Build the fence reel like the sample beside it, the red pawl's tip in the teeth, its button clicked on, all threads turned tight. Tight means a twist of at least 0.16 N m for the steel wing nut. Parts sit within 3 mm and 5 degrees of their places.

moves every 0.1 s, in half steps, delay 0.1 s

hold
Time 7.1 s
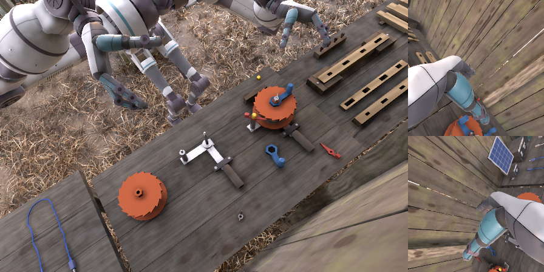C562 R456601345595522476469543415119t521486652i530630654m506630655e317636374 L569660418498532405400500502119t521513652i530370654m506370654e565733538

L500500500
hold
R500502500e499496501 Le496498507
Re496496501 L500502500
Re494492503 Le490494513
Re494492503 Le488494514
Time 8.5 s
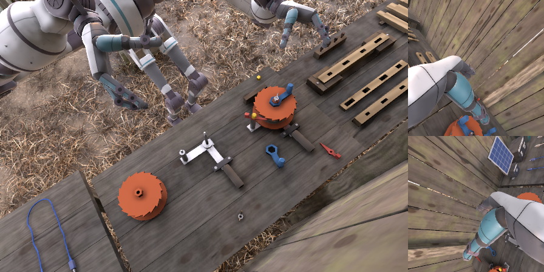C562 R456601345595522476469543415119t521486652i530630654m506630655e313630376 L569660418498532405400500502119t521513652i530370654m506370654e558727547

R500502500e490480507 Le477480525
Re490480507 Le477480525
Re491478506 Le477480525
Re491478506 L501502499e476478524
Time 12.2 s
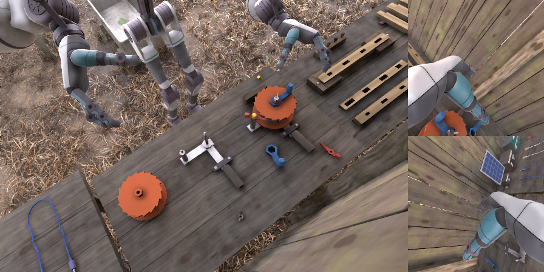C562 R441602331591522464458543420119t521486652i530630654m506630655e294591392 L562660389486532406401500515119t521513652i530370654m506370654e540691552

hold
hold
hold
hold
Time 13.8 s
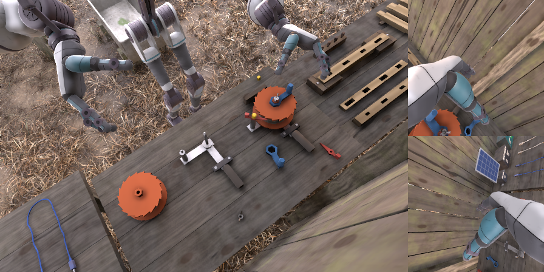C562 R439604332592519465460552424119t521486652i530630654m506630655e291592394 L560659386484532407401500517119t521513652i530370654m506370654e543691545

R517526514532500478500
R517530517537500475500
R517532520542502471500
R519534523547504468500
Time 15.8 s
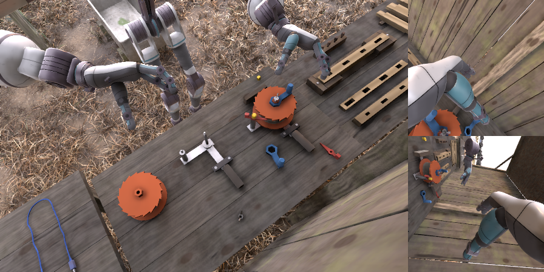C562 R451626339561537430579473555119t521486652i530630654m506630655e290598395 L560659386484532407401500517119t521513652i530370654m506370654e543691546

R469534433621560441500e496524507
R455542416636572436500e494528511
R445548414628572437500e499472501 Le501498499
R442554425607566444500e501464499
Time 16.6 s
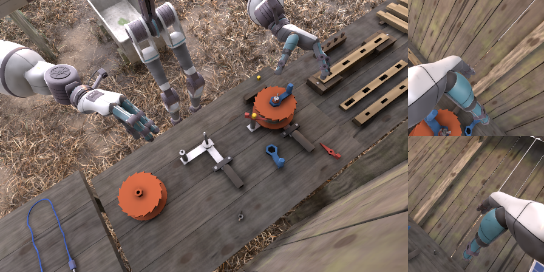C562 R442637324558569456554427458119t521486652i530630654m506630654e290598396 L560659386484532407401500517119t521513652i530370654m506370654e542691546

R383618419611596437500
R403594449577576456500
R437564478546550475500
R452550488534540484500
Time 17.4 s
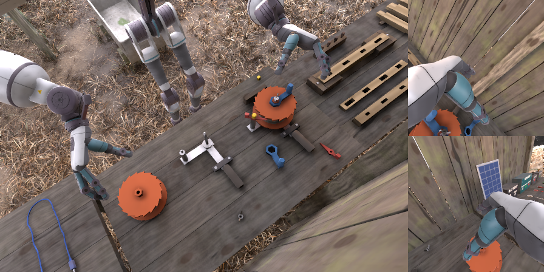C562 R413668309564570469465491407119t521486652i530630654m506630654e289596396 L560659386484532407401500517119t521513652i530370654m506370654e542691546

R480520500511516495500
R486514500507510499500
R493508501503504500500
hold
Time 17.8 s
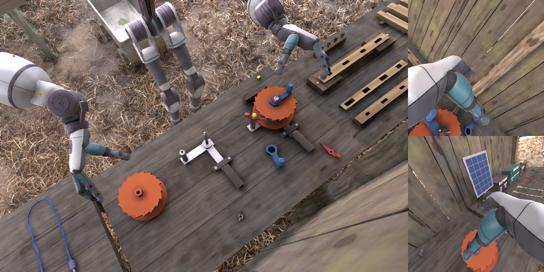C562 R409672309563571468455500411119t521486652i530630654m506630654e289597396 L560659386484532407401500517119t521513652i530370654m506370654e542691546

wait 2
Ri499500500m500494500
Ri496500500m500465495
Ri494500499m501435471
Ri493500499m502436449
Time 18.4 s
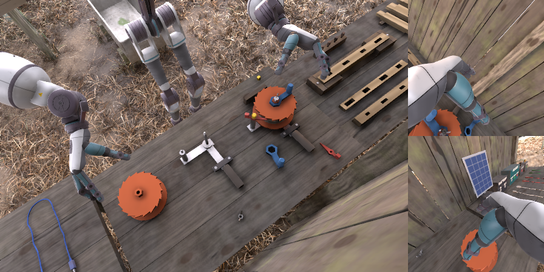C562 R409672309563571468455500411118t521486652i529630654m506620654e289596396 L560659386484532407401500517119t521514652i530370654m506370654e542691546

Rm503461446
Rm502487466
hold
Rm500499496
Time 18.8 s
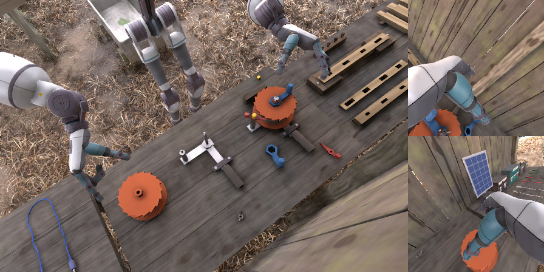C562 R409672309563571468455500411086t521486652i522630653m508555597e289596396 L560659386484532407401500517119t521513652i530370654m506370654e542691546

hold
hold
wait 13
R500508500500502500500t500502501i500490502 L494500491503510497500
R500518500t500506501i500487502 L489498486507520496500
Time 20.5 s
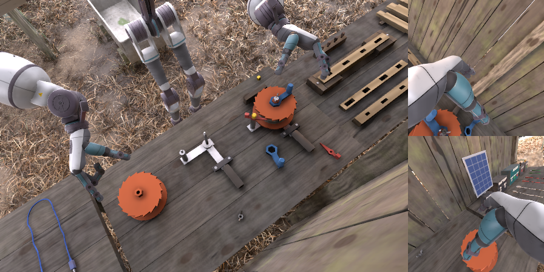C562 R409672309563571468455500411086t521486652i522629653m508554593e289596396 L560660386483532407402500518119t521514652i530370654m506370654e542691546

R501524501500502500500t500509501i500485501 L485496479510528493500
R501526501t500511501i500488500 L481494474513534490500
R501532501501504499500t500511501i500489500 L476492470517540489500
R500536500i500490498 L475492466519546488500e598388481
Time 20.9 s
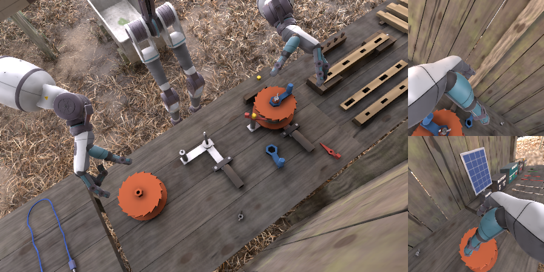C562 R409677309563571467454500411065t522497655i522611654m508554593e290601396 L555659381465541416408504539119t521514652i530370654m506370654e555680546

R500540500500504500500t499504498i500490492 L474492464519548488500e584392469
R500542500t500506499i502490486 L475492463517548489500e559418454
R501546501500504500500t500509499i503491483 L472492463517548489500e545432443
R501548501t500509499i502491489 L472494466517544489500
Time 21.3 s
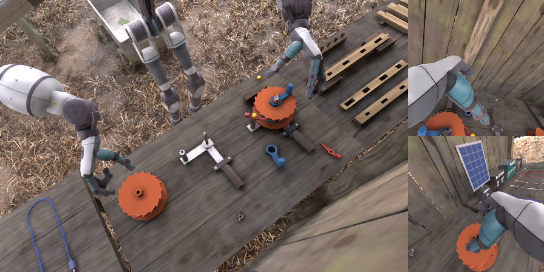C562 R409686309562571466451500413050t521505653i523596643m508554593e290611396 L548659374444555438428504569119t521514652i530370654m506370654e572660538

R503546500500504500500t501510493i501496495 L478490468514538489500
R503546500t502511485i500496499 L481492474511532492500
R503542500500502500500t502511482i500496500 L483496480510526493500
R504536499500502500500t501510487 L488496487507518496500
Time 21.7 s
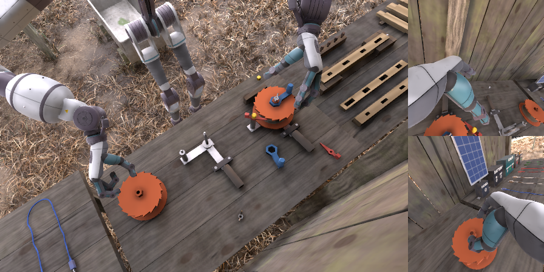C562 R410697309561571464449500414032t523520643i525590635m508554593e292622397 L542658368434564461449500586119t521514652i530370654m506370654e577650526

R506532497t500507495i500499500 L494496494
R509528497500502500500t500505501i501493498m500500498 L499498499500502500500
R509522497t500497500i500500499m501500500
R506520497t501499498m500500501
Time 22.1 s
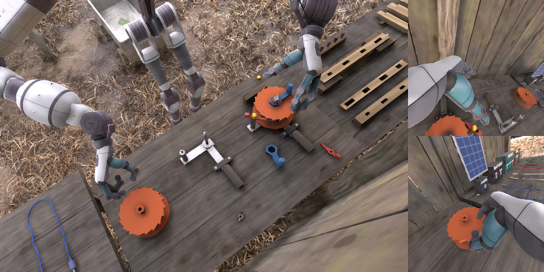C562 R411703308561571464448501415021t524528635i525584635m508554592e294630398 L541658367433566466455499589119t521514652i530370654m506370654e578648521

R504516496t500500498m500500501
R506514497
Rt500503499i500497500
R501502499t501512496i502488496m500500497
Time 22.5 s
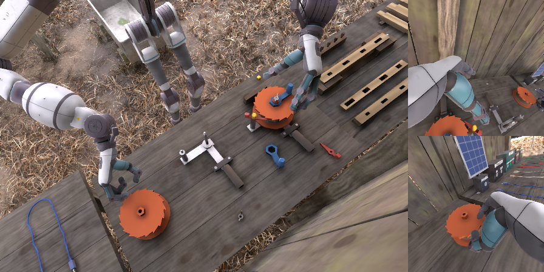C562 R413707307561571464448501415023t524527634i525587635m509554593e296635399 L541658367433566466455499589119t521514652i530370654m506370654e578648521

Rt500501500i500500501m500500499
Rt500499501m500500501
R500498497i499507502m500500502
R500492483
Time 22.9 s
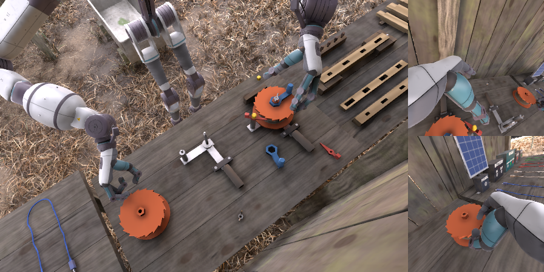C562 R413707307560571464448500415019t524531633i525585635m509554592e296635399 L541658367433566466455499589119t521514652i530370654m506370654e578648521

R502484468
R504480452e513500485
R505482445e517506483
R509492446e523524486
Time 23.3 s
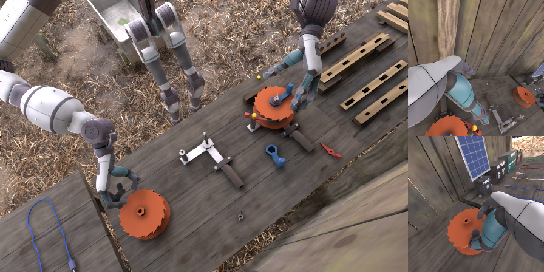C562 R413703299560571464448500415021t524530633i525586635m509554593e298636397 L541658367433566466454499589119t521514652i530370654m506370654e578648521

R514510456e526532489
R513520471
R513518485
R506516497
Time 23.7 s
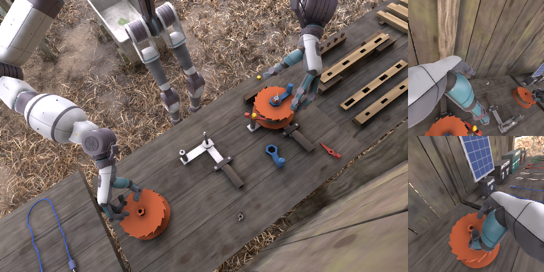C562 R416705291561571464448501414021t524530633i525586635m509554593e303641394 L541657367433566466454499589119t521514652i530370654m506370654e578648521

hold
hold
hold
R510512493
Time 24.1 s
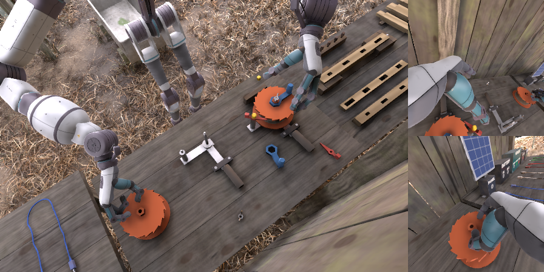C562 R417707291561571464448500415021t524530633i525586635m509554593e304643395 L541658367433566466455499589119t521514652i530370654m506370654e578648521

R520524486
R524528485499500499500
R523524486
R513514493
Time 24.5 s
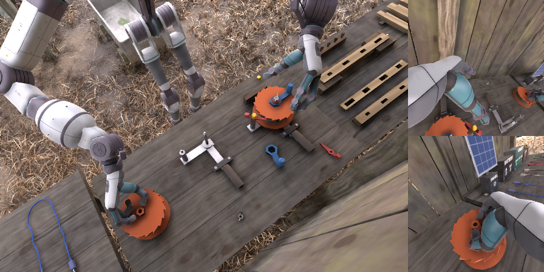C562 R421711288561570463448500414021t524530633i525586635m509554593e308649394 L541658367433566466455499589119t521514652i530370654m506370654e578648521

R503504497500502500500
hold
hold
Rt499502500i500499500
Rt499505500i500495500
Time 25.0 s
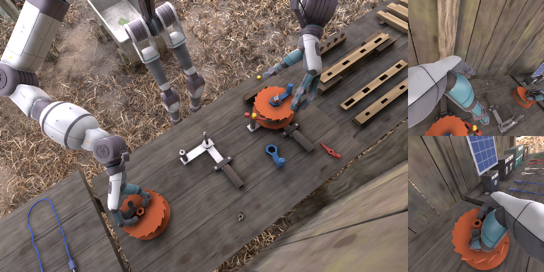C562 R422712287561570463447501415020t525530633i525586635m509554593e310652394 L541658367433566466455499589119t521514652i530370654m506370654e578648521

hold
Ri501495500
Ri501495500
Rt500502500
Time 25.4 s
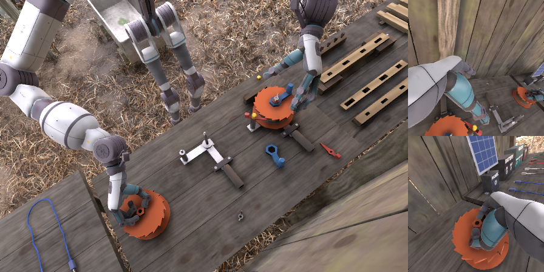C562 R422712287561570463447501415014t525534633i526582635m509554593e310652394 L541658367433566466455499589119t521514652i530370654m506370654e578648521

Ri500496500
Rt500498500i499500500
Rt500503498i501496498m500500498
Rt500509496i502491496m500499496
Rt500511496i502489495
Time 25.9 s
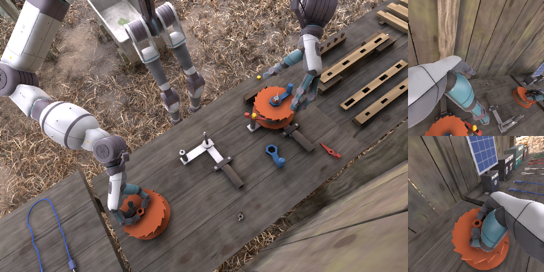C562 R422712287561570463447501415011t525535633i526578635m509554592e310652394 L541658367433566466455499589119t521514652i530370654m506370654e578648521

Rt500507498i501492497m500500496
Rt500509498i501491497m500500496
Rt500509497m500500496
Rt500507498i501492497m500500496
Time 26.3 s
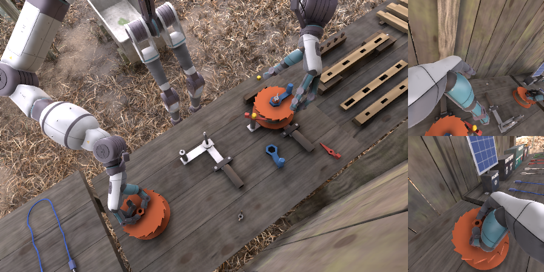C562 R422712287561570463448501415009t525536633i526577635m509554587e310652394 L541658367433566466455499589119t521514652i530370654m506370654e578648521

R501498501t500505498i501494497m500500496
R503484503m500500496
R504468504m500500496
R508452509500496500500t501507497i501493497m500501497e487470490
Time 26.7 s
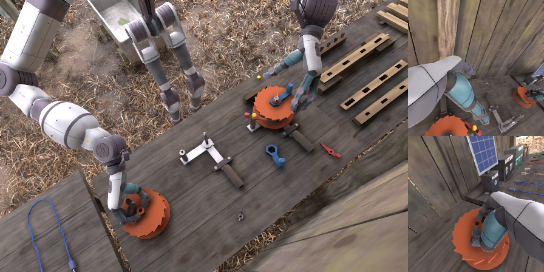C562 R422711288561570463447501415010t523536633i526577635m509554582e310651394 L541658367433566466455499589119t521514652i530370654m506370654e578648521

R512442519500492500500t502508497i502491496e485462490
R522438532500490500500t502510496i502490495m500502498e485464493
R535438544500488500500t502511496i502489495e486468494
R546446556500484500500t503512495i502488494e490474493
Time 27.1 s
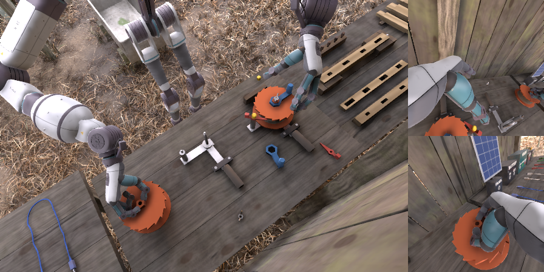C562 R426699293563570466452500412010t523536633i527577635m509556579e307645392 L541657367433566466455499589119t521514652i530370654m506370654e578648521

R554450565500484500500t503513495i502487494e494482494
R557456568500486500500t503514494i503486493e503494494
R560462570500486500500e509502494
R559468573503486500500e510508493
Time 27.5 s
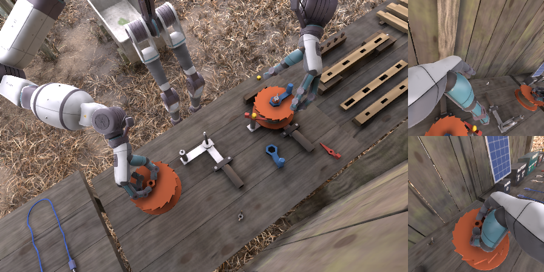C562 R438689307566570473462500407010t524536633i527577635m509556578e306642391 L541657367433566466455499589119t521514652i530370654m506370654e578648521

R559464573501486499500e513508493
R559466573500484500500e517512492
R561466572500484500500e521514490
R559470573503484500500e526518489
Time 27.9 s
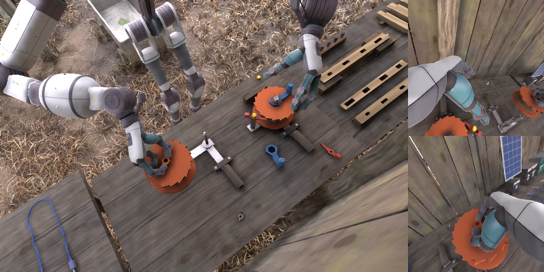C562 R451682324568570480472500404010t524536633i527577635m509556578e309644390 L541657367433566466455499589119t521514652i530370654m506370654e578648521

R561462572501484499500e528520489
R559468573500486500500e534526486
R561472572500488500500e541530485
R562480573500486500500e544534488
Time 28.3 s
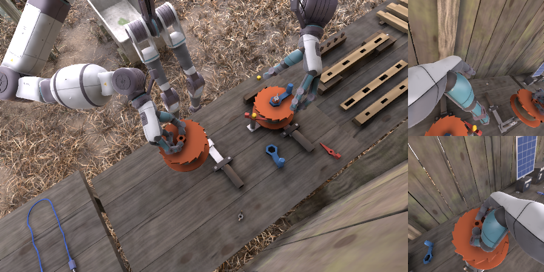C562 R464676340570571488482500402010t524536633i527577635m509556578e316650388 L541658367433566466455499589119t521514652i530370654m506370654e578648521

R561486572500484500500e543534492
R551510565501484499500e534534498
R540526547501486499500e524530505
R522536529e514522509
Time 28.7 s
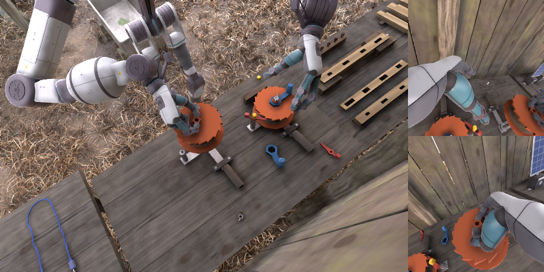C562 R477676355571570496493500400010t524536633i527577635m509556578e325658386 L541658367433566466455499589119t521514652i530370654m506370654e578648521

R508530511e504514510
R500520506500498500500e498506507
Re499500501
hold
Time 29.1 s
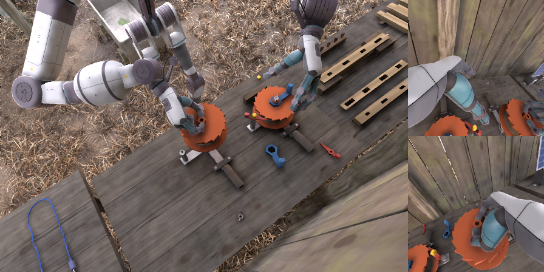C562 R479682358571570498496501400010t524536633i527577635m509556578e327662388 L541658367433566466455499589119t521514652i530370654m506370654e578648521

hold
R499498499501504501500
R499500499501506501500
R499504499
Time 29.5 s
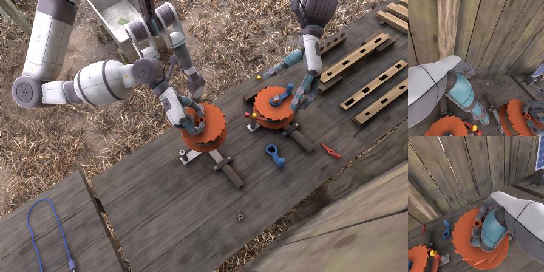C562 R479682358571571497494501400010t524536633i527577635m509556578e327662388 L541658367433566466455499589119t521514652i530370654m506370654e578648521

R500510500
R499512501t504515494
R499512501
R499514501
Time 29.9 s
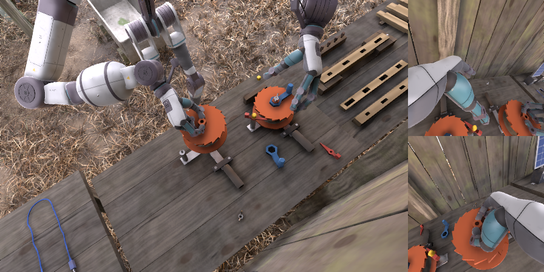C562 R479685358571571496494501400010t524536633i527577635m509556578e328664389 L541658367433566466455499589119t521514652i530370654m506370654e578648521

R499518501
R497526500e497504506
R497542500e497508508
R497558500t499515494i501486494e498516516
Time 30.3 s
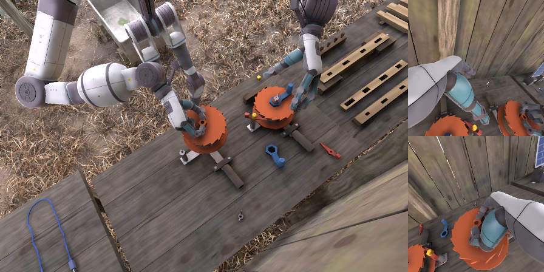C562 R479687358571570496494500400010t528536633i528577635m509556578e327664390 L541657368433566466455499589119t521514652i530370654m506370654e578648521

R500578500e500524520
R501596501e501530524
R503504492501500501500e500500500 L504506490
Re503500497
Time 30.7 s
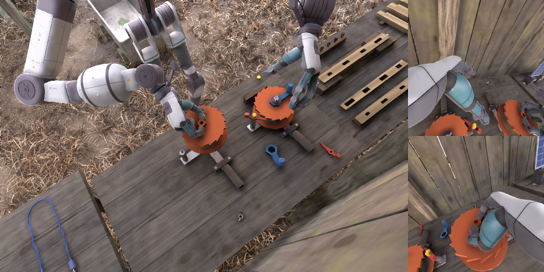C562 R478687358572570494494497400010t531536631i528578633m509556578e326664391 L540658369433566466455499589119t521514652i530370654m506370654e577648521

hold
hold
hold
R494490506
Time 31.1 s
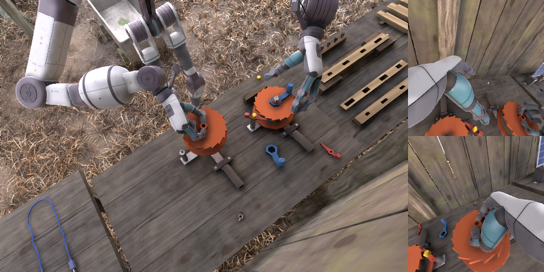C562 R479689357571570495494499400010t525536634i526576636m509556578e327665391 L541658367433566466455499589119t521514652i530370654m506370654e578648521

R494494503501502499500
R494498503t503515494
R497498506
R496498507501500501500
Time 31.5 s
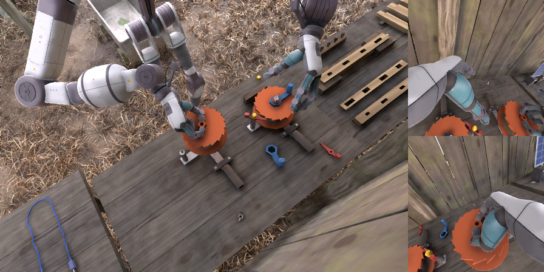C562 R478688357572569495493500400010t524536634i526576636m509556578e326665391 L541658367433566466454499589119t521514652i530370654m506370654e578648521

hold
hold
R499498501
hold
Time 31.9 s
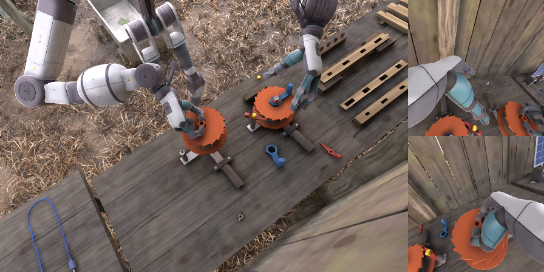C562 R478688358572569495493500400010t524536634i526577636m509556578e326664391 L541658367433566466455499589119t521514652i530370654m506370654e578648521

R501498501500494500500
R504498501500488500500t504515494
R503500500
R500504500
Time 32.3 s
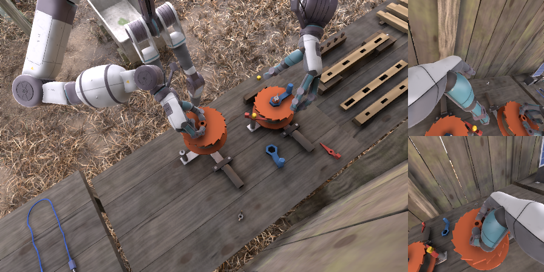C562 R479688358572569499498500400010t525536634i526577636m509556578e325663391 L541658367433566466455499589119t521514652i530370654m506370654e578648521

R499506501
R499508501
R499508501
R499510501t505515494
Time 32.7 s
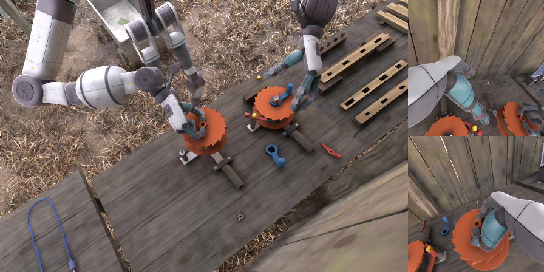C562 R479690358572569499498500400010t525536634i526577636m509556578e325663391 L541658367433566466455499589119t521514652i530370654m506370654e578648521

R499510501
R500510503
R500508503e500498497
R500508503
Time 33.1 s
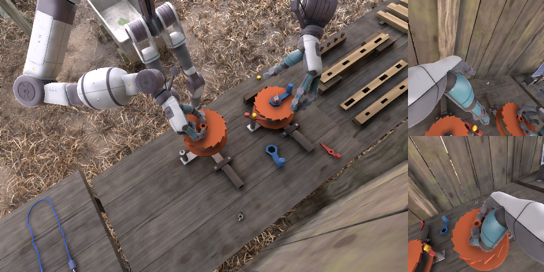C562 R479692358572569499498500400010t526536634i526577636m509556578e325664392 L541658367433566466455499589119t521514652i530370654m506370654e578648521

R499504501
hold
hold
hold
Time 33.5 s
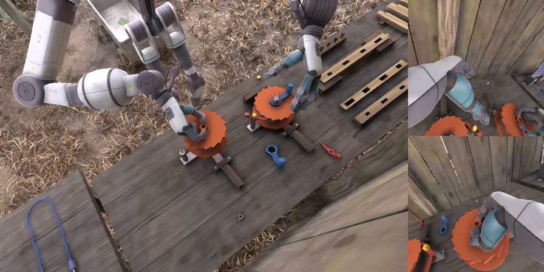C562 R479693358572569499498500400010t526536634i526577636m509556578e325664392 L541658367433566466455499589119t521514652i530370654m506370654e578648521

R499502501501496501500
R497510503501492501500
R496518501
R497522500501498499500
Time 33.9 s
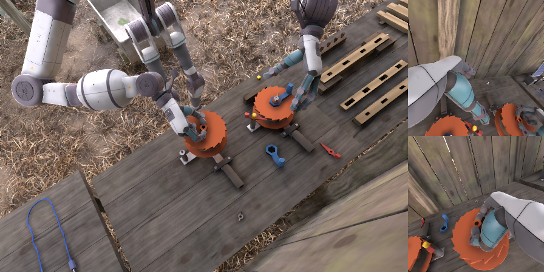C562 R479695358572570501502500400010t526536634i526577636m509556578e324663392 L541658367433566466455499589119t521514652i530370654m506370654e578648521

R500524503
R500524503
R499526501501500501500t505515493i503487493
R499526501
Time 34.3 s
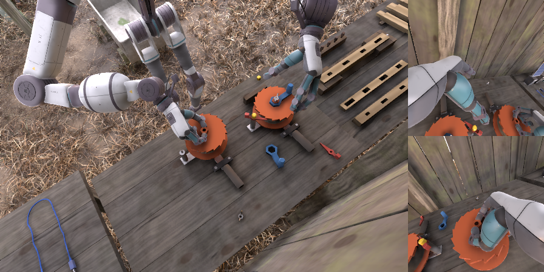C562 R479701358572569502502500400010t527536634i526577636m509556578e324665394 L541658367433566466455499589119t521514652i530370654m506370654e578648521

R499522501e501504504
R499520504e500502503
R499516504e500502503
R500512503
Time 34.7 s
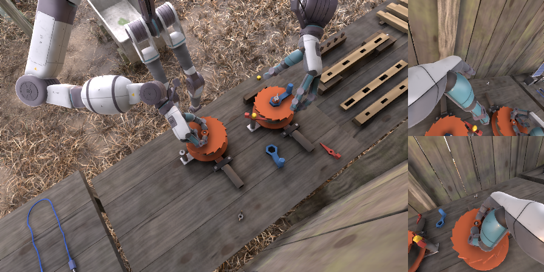C562 R479706358572570502502500400010t528536634i527577635m509556578e324667395 L541658367433566466455499589119t521514652i530370654m506370654e578648521

R499506501
R499504501
hold
R500498503
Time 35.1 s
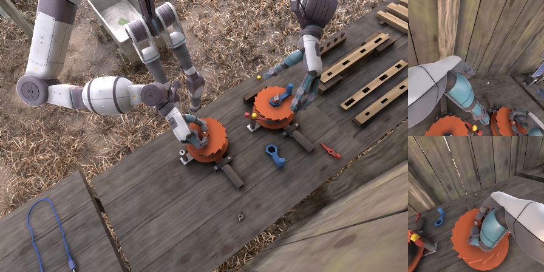C562 R479708358572570502502500400010t528536634i527577635m509556578e324667396 L541658367433566466455499589119t521514652i530370654m506370654e578648521

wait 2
R500500503t502508497i500493497
Rt500501500i500499500
Rt500499500i500501500
hold
R500500500t500499500i500501500
Rt500499500
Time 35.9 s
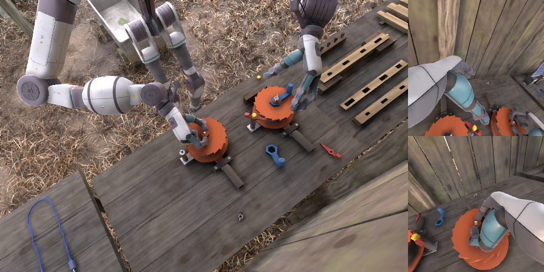C562 R479708358572570502502500400013t528535634i527579636m509556578e324667396 L541658367433566466455499589119t521514652i530370654m506370654e578648521

Rt501494501i500505500m500500501
Rt499492499i499508499m500499506
Rt497495499m500499507
Rt497500499i499503500m500500507
Rt498503500i499500500m500500507
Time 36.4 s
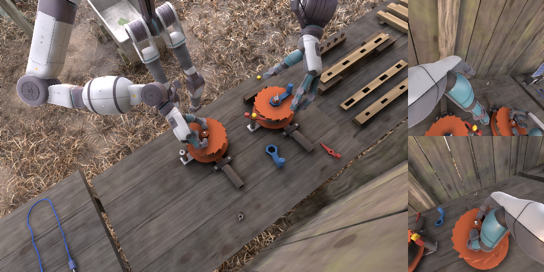C562 R479708358572570502502500400023t527527634i526586635m509555583e324667396 L541658367433566466455499589119t521514652i530370654m506370654e578648521

Rt499503500m500500507
Rm500499506
hold
hold
